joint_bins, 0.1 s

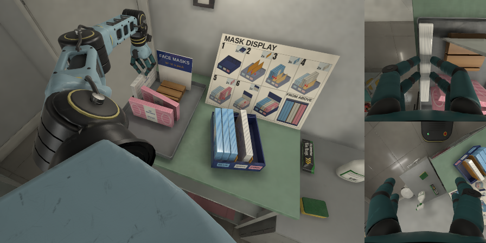R joints 132 41 -109 99 -58 96 144, 440 -164 406, 0 0 -100, 0 100 0, 112, tips 19 -66 131, 19 66 131, -19 66 131, -19 -66 131. L joints 49 75 -56 42 -93 79 -96, 381 692 108, 0 0 -100, 49 -87 0, 17, tips 19 17 130, 19 -17 130, -19 -17 131, -19 16 131. Torso joints 769. Base. Head 51 54. Camera 99 59 639, 36 45 -82, 78 -62 0

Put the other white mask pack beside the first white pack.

128 128 128 128 128 128 128 255 128 128 128 128 128 128 128 128 128 128 128 128 133 135 130 137 126 137 131 4 128 128 128 128 128 128 128 128 128 128 128 128 128 128 128 128 128 128
